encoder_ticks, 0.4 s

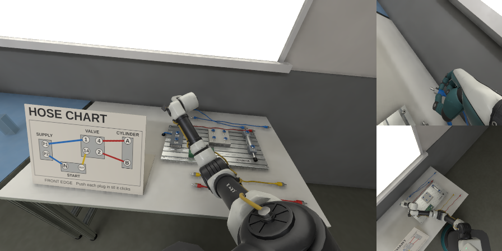R joints 41 27 81 9 -63 12, 654 -479 89, 28 -18 -94, 91 -28 32, 2, tips 18 35 106, 18 59 108, 6 44 63, -10 41 57, -22 41 51. Torso joints 259. Base. Head -41 36. Camera 113 -62 565, 55 -53 -65, -65 -76 7
2509,2358,2970,2146,1336,2183,2,18,35,106,18,59,108,6,44,63,-10,41,57,-22,41,51,259,0,0,2048,1582,2452

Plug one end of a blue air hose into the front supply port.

2413,2415,3099,2172,1360,2056,0,21,55,93,23,39,95,7,45,63,-10,41,57,-22,42,51,259,0,0,2048,1583,2452
